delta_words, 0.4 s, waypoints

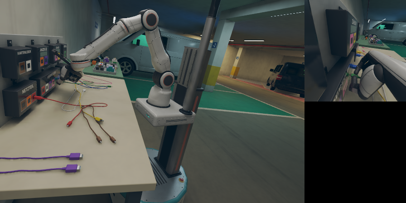R -515 302 964, -55 83 8, -14 -19 97, 0, tips 26 51 155, 26 79 157, 9 64 89, -14 61 80, -31 59 72. Base. Camera 1210, 6 31 95, 98 -18 0

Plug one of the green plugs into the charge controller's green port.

R left 6 ccw 3t506531480i507472480m500500500r500501499l500500500 B500500500
